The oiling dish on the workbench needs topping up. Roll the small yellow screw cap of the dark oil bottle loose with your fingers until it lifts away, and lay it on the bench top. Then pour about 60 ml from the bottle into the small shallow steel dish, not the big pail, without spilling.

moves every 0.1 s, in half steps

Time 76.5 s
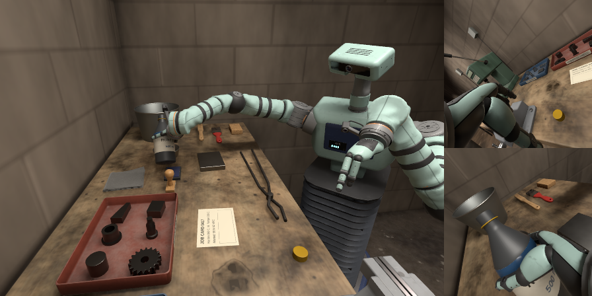C523 R438586472415544529548544576071t516501606i518586603m503584606e513553493 L567570360473594480563533571061t513511603i513411604m506464562e642592373

Rt502544494
hold
hold
hold
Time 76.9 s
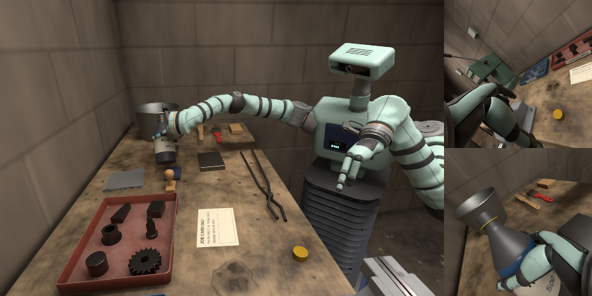C523 R438586472415544529548544576071t514502606i518586603m503584606e513553493 L567570360473594480563533571061t513511603i513411604m506464562e642592373

hold
hold
hold
R507488500494500499500
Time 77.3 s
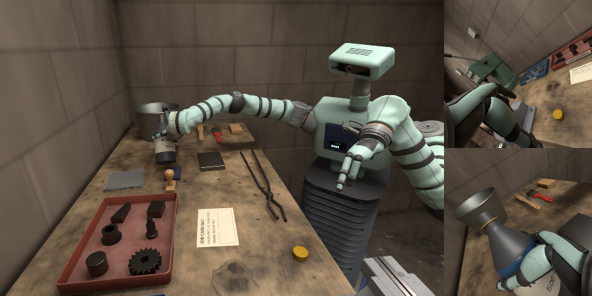C523 R438586471415544528548544576071t514502606i518586603m503584606e513553493 L567570360473594480563533571061t513511603i513411604m506464562e642592373

R509482496487500499500
R513476494482500499500t505544494
R514472492476500498500
R512478491473500495500
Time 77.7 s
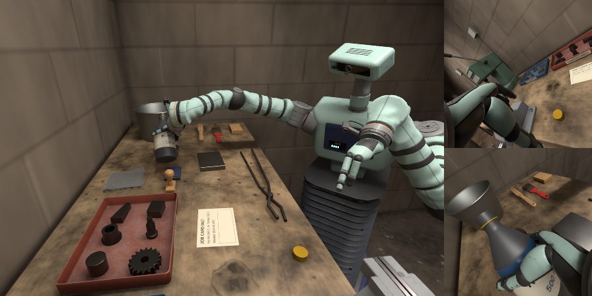C523 R439582469416549521549554568071t515502606i518586603m503584606e513550496 L567570360473594480563533571061t513511603i513411604m506464562e642592373

R511486490471500494500
R509496489468500495500
R506504490469500493500
R507508492469500493500
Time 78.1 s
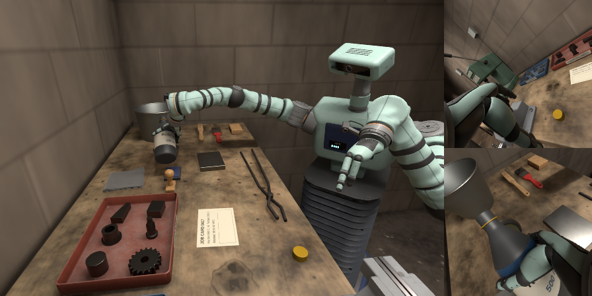C523 R440583466418557509552566554071t515502606i518587603m503584606e513549501 L567570360473594480563533571061t513511603i513411604m506464562e642592373

R507510492469500493500
R509512493469500493500
R507514495471500494500
R506514497471500494500
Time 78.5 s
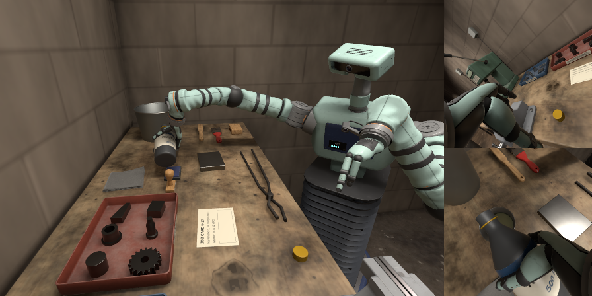C523 R441588464421561496555574538071t515502606i518587603m503584606e512550507 L567570360473594480563533571061t513511603i513411604m506464562e642592373

R505510499474498494500
R504508500480498495500
R504504500486500496500
hold
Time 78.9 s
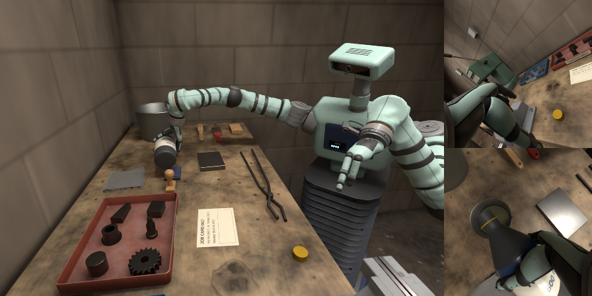C523 R441590464423562488557577528071t515502606i518587603m503584606e512551512 L567570360473594480563533571061t513511603i513411604m506464562e642592373

R506496501497500501500t502550487i499464503m500473496
R506494501
hold
Ri499462502
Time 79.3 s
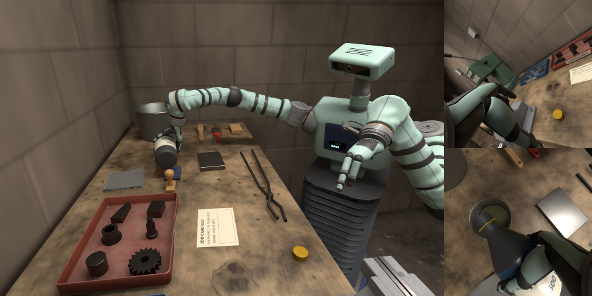C523 R441590464422562488557577528071t512500604i518586604m503581606e512551513 L567570360473594480563533571061t513511603i513411604m506464562e642592373

hold
hold
hold
R504502500489500498500
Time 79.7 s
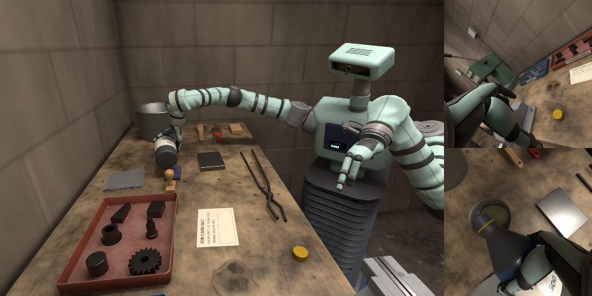C523 R441591464422562487557578527071t511499604i519586605m503580606e512551513 L567570360473594480563533571061t513511603i513411604m506464562e642592373

R504508500481500496500
R503504502
hold
R506494501498500499500
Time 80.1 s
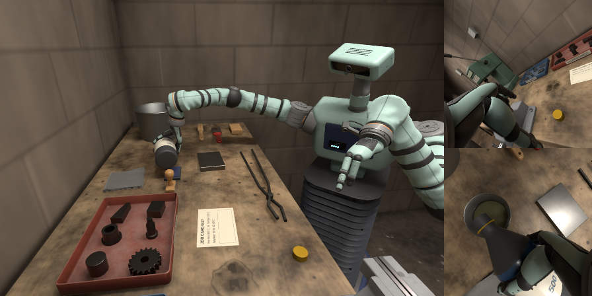C523 R441592464423562483558578522071t511499604i519585605m503580606e511552516 L567570361473594480563533571061t513511603i513411604m506464562e642592373

hold
hold
hold
hold
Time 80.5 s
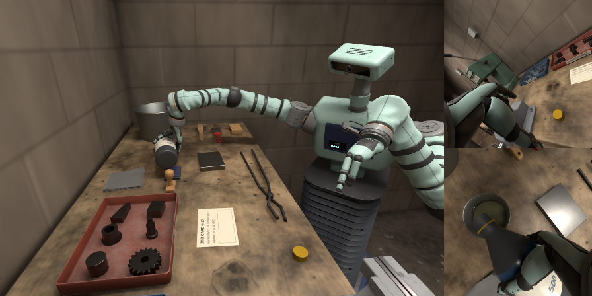C523 R441592464424562483559578521071t511499604i519585605m503580606e511552516 L567570360473594480563533571061t513511603i513411604m506464562e642592373

hold
R504496500496500500500
R504498500494500499500
hold
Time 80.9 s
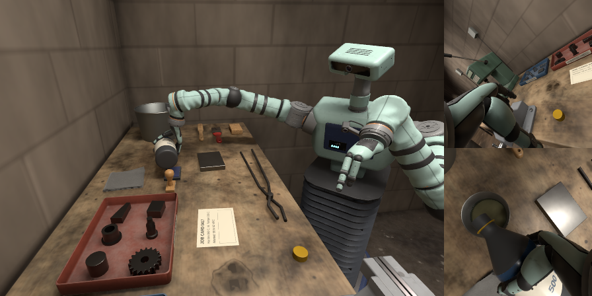C523 R441593464424562481559578519071t511499604i519585605m503580606e511552517 L567570360473594480563533571061t513511603i513411604m506464562e642592373

hold
hold
hold
hold
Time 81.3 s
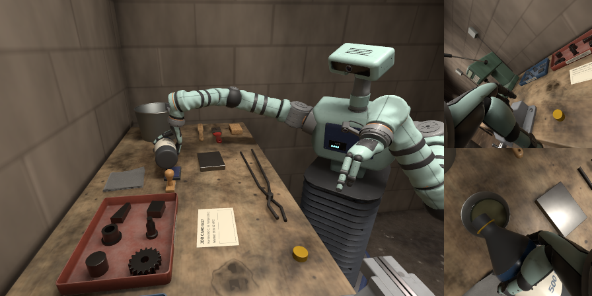C523 R441593464424562481559578519071t511499604i519585605m503580606e511552517 L567570360473594480563533571061t513511603i513411604m506464562e642592373

hold
R504496500
hold
R504494500
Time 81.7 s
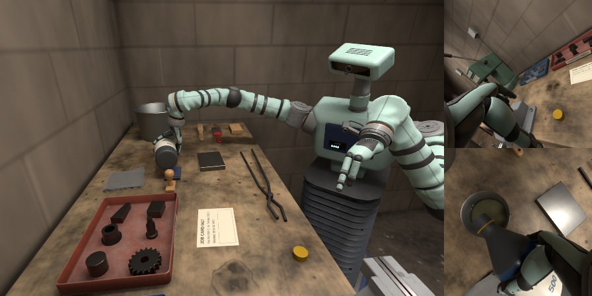C523 R441593463424562481559578519071t511499604i519585605m503580606e511553517 L567570360473594480563533571061t513511603i513411604m506464562e642592373

hold
hold
hold
hold
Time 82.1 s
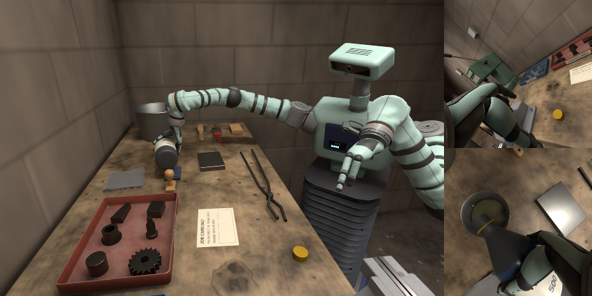C523 R441593463424562481559578519071t511499604i519585605m503580606e511552516 L567570360473594480563533571061t513511603i513411604m506464562e642592373

hold
hold
R503498502493500500500
R503500502489500498500
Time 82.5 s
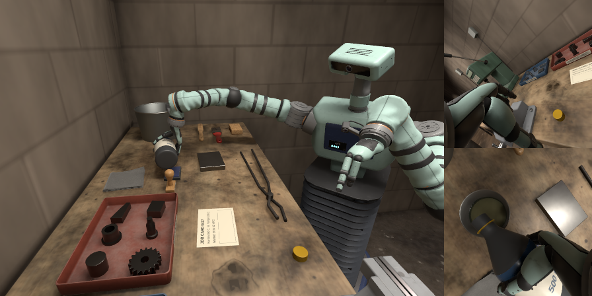C523 R441594463424562479559579517071t511499604i519585605m503580606e511553517 L567570360473594480563533571061t513511603i513411604m506464562e642592373

hold
hold
hold
hold
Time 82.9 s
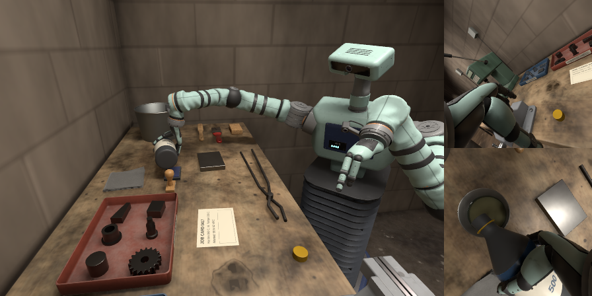C523 R441594463424562478560579516071t511499604i519585605m503580606e511553518 L567570360473594480563533571061t513511603i513411604m506464562e642592373

hold
hold
hold
R506498501496500500500
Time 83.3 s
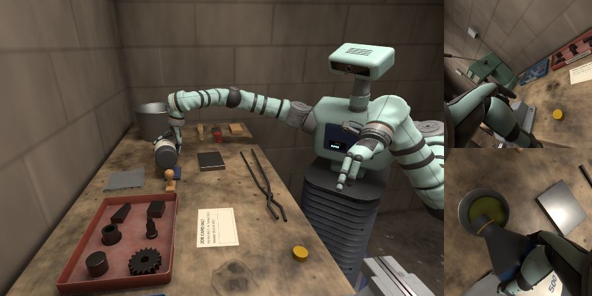C523 R441594463424562478560579516071t511499604i519585605m503580606e511553518 L567570360473594480563533571061t513511603i513411604m506464562e642592373

R506500501494500499500
hold
hold
R504494500
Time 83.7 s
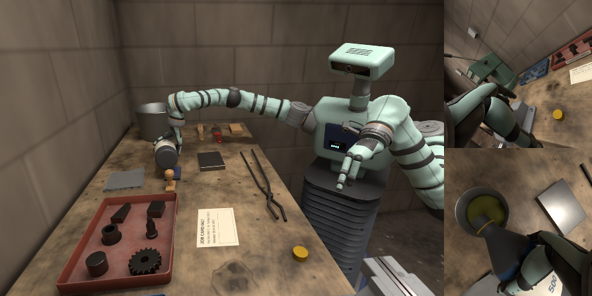C523 R441595464425562477560579514071t511499604i519585605m503580606e511553519 L567570360473594480563533571061t513511603i513411604m506464562e642592373

hold
hold
hold
hold
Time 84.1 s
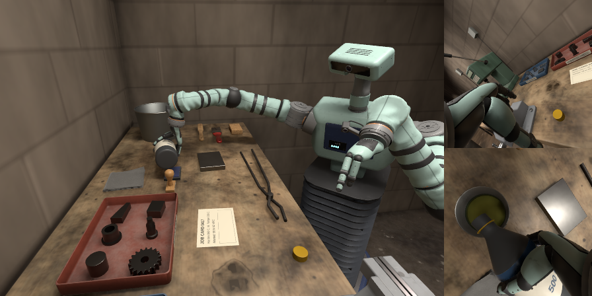C523 R441595463425562477560579514071t511499604i519585605m503580606e511553519 L567570360473594480563533571061t513511603i513411604m506464562e642592373

hold
R504494500497500501500
R503494502496500500500
hold
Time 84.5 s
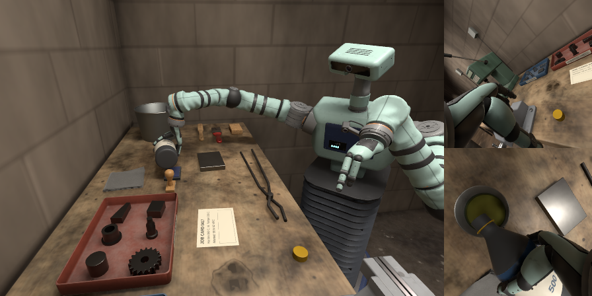C523 R441595464425561476560579513071t511499604i519585605m503580606e511553520 L567570360473594480563533571061t513511603i513411604m506464562e642592373

hold
hold
hold
hold
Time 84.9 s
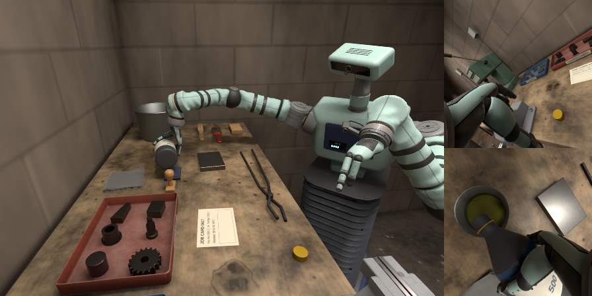C523 R441595464425561476560579513071t511499604i519585605m503580606e512553520 L567570360473594480563533571061t513511603i513411604m506464562e642592373

hold
hold
hold
hold
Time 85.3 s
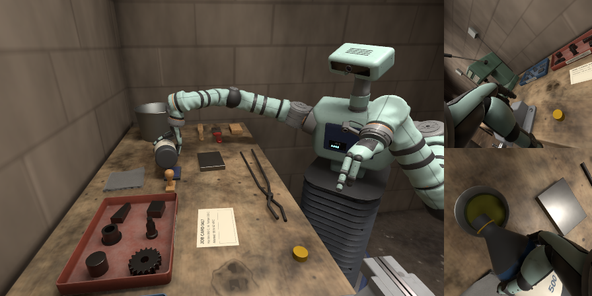C523 R441595464425561476560579513071t512499604i519585605m503580606e512553520 L567570360473594480563533571061t513511603i513411604m506464562e642592373

hold
hold
hold
hold
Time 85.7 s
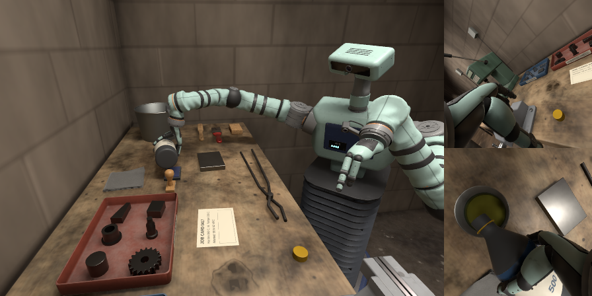C523 R441595464425561476560579513071t511499604i519585605m503580606e512553520 L567570360473594480563533571061t513511603i513411604m506464562e642592373

hold
hold
hold
hold
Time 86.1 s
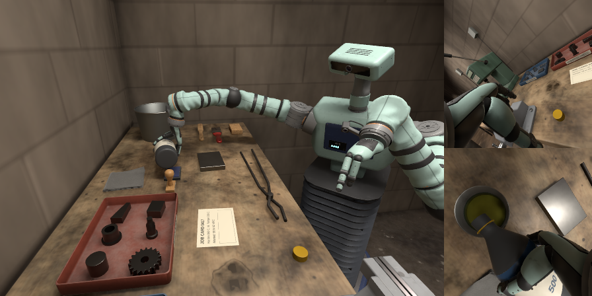C523 R441595464425561476560579513071t511499604i519585605m503580606e512553520 L567570360473594480563533571061t513511603i513411604m506464562e642592373

hold
hold
hold
hold
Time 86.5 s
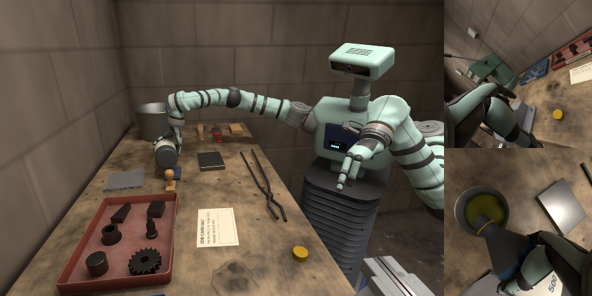C523 R441595464425561476560579513071t512499604i519585605m503580606e512553520 L567570360473594480563533571061t513511603i513411604m506464562e642592373

hold
hold
hold
hold
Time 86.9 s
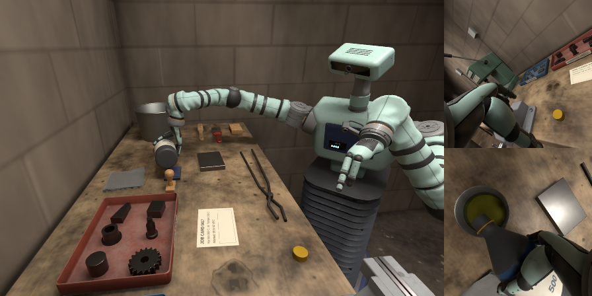C523 R441595464425561476560579513071t511499604i519585605m503580606e512553520 L567570360473594480563533571061t513511603i513411604m506464562e642592373

hold
hold
hold
hold
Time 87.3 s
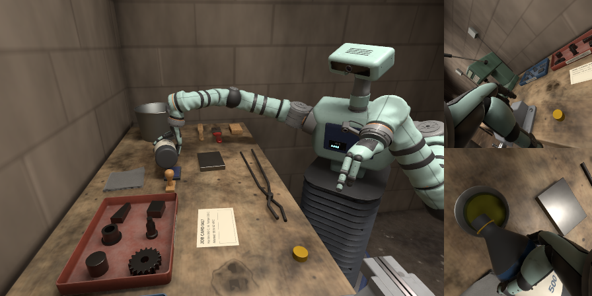C523 R441595464425561476560579513071t511499604i519585605m503580606e512553520 L567570360473594480563533571061t513511603i513411604m506464562e642592373

hold
hold
hold
hold
